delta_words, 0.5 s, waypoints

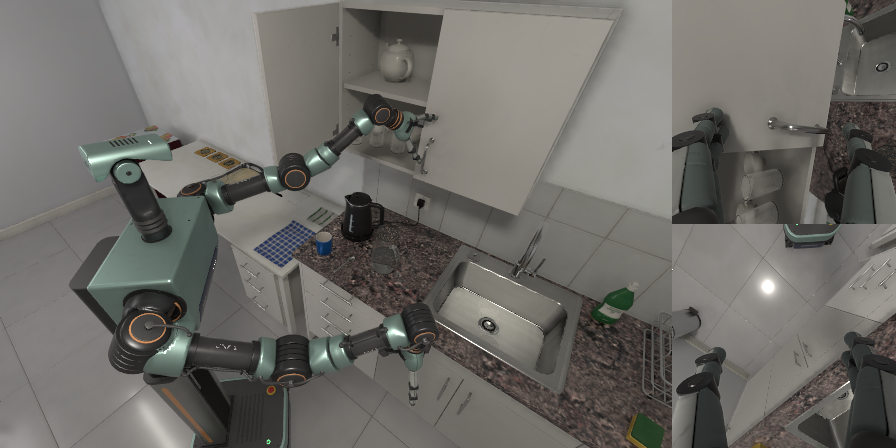R 187 847 375, 0 100 0, -11 0 99, 126, tips 0 -75 146, 12 74 147, -12 74 147. L 303 447 977, 77 54 33, -29 77 -57, 126, tips 0 75 145, 12 -74 147, -12 -71 148. Camera 2010, 0 65 76, 100 0 0

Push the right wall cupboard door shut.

R right 1 near 1 L right 1 down 1 away 6 tipright 1t500500500m500493497
